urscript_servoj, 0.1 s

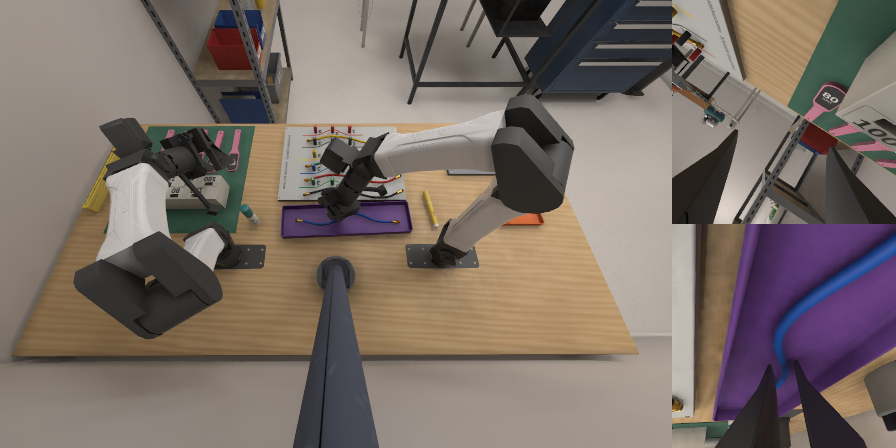R joints 60 3 126 35 61 -59, 173 -10 10, -29 45 -84, -84 -55 0, 18. L joints -32 -43 148 30 51 -5, 292 321 99, 80 -24 -55, 1 92 -38, 75. Camera -102 0 609, 39 0 -92, 0 -100 0
servoj([1.0426, 0.0532, 2.2019, 0.6055, 1.0710, -1.0346]) # right
rq_move(193) # right
servoj([-0.5517, -0.7517, 2.5915, 0.5201, 0.8970, -0.0817]) # left
rq_move(0) # left

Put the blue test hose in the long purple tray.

rq_move(187) # right
